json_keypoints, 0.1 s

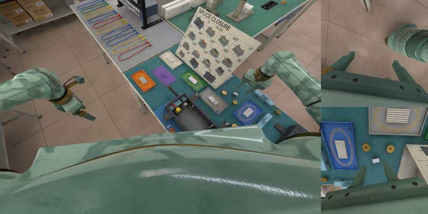R 396 -520 83, 1 0 -100, 69 72 1, 48. L 331 326 145, 0 -1 -100, -76 -65 1, 110. Base. Camera 104 -6 614, 40 -4 -92, -10 -99 0
{"right": {"points": [394.9, -520.2, 202.6, 372.5, -544.5, 82.3, 419.6, -495.2, 82.9]}, "left": {"points": [331.3, 326.6, 265.3, 281.7, 283.7, 145.6, 380.8, 367.8, 145.0]}, "base": [0.0, 0.0, 0.000]}

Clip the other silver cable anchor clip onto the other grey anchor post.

{"right": {"points": [396.6, -518.3, 186.2, 374.3, -542.3, 65.8, 421.3, -493.0, 66.5]}, "left": {"points": [331.4, 326.6, 265.3, 281.8, 283.7, 145.6, 380.9, 367.8, 145.0]}, "base": [0.1, -0.2, 0.000]}
